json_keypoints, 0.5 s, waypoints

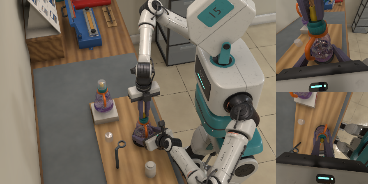R 392 -13 188, 0 0 -100, -98 -18 0, 15. L 393 -19 52, 34 -78 -53, -92 -40 0, 89. Camera 621 1199 1533, -12 -71 -70, -98 18 -1
{"right": {"points": [391.7, -13.4, 308.2, 409.3, -9.9, 188.2, 374.6, -16.2, 188.1]}, "left": {"points": [352.9, 74.5, 115.8, 343.5, -40.5, 52.2, 443.4, 3.3, 51.7]}}

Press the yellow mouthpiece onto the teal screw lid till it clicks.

{"right": {"points": [391.7, -13.8, 311.9, 401.6, -11.7, 191.9, 382.0, -15.3, 191.9]}, "left": {"points": [353.1, 73.9, 116.4, 348.4, -39.5, 53.2, 439.3, 0.4, 52.8]}}
